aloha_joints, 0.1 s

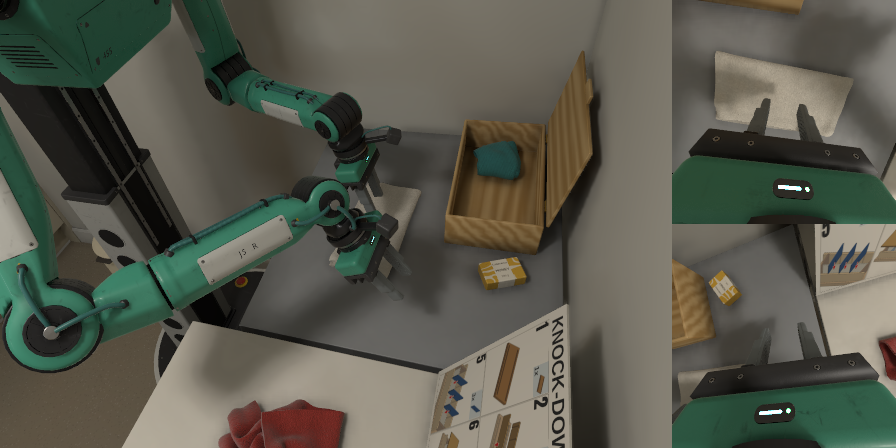R joints 27 31 -57 98 11 -68 64, 592 -162 959, 55 0 -84, -9 -99 -6, 40. L joints 3 2 -29 98 -3 -85 24, 488 72 911, 27 -2 -96, -8 -100 0, 40. Torso joints 913. Camera 706 -623 1616, -29 63 -72, 95 28 -13
[0.048, 0.036, -0.499, 1.706, -0.055, -1.481, 0.420, 0.36, 0.463, 0.547, -0.997, 1.713, 0.198, -1.187, 1.119, 0.36, 0.913]

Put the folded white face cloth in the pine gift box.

[0.041, 0.038, -0.499, 1.649, -0.056, -1.418, 0.424, 0.64, 0.464, 0.547, -0.997, 1.713, 0.199, -1.188, 1.119, 0.36, 0.913]
